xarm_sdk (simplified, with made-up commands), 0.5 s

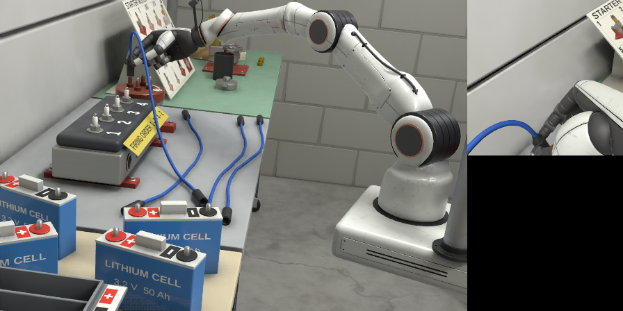R 942 -156 202, 41 75 -52, 87 -50 -5, 6, tips 22 48 177, 22 85 179, 10 65 88, -15 61 79, -32 60 72. Base. Camera -115 1384 592, 39 -86 -34, -89 -44 9
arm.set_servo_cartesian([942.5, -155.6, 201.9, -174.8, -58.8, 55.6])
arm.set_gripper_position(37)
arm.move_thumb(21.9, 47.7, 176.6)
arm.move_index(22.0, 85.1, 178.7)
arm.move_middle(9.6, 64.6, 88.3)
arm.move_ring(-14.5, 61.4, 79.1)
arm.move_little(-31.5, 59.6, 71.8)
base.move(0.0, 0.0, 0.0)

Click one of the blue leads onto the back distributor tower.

arm.set_servo_cartesian([943.1, -156.1, 190.4, -174.7, -58.8, 55.5])
arm.set_gripper_position(0)
arm.move_thumb(23.9, 67.2, 170.6)
arm.move_index(25.3, 65.0, 172.2)
arm.move_middle(9.5, 64.6, 88.5)
arm.move_ring(-14.7, 61.6, 78.9)
arm.move_little(-31.1, 60.1, 71.2)
base.move(-0.1, 0.0, 0.0)
